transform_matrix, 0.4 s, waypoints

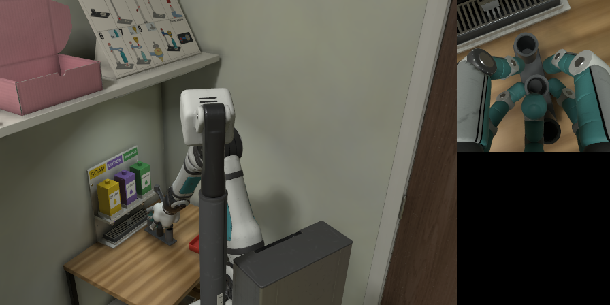R 648 -12 856, 62 4 -79, -61 -61 -51, 34, tips 0 -30 147, 29 -9 147, 17 17 151, 13 -17 93, -17 -3 147. Camera -601 530 1802, 74 -51 -43, -56 -83 2
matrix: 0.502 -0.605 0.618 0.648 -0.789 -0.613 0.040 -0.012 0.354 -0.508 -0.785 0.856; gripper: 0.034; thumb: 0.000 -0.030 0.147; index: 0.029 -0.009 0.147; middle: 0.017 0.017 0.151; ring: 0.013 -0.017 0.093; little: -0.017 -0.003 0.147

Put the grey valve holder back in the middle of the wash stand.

matrix: 0.481 -0.621 0.619 0.647 -0.801 -0.598 0.023 -0.012 0.356 -0.507 -0.785 0.847; gripper: 0.019; index: 0.028 -0.009 0.147; middle: 0.004 0.007 0.144; little: -0.003 0.002 0.139
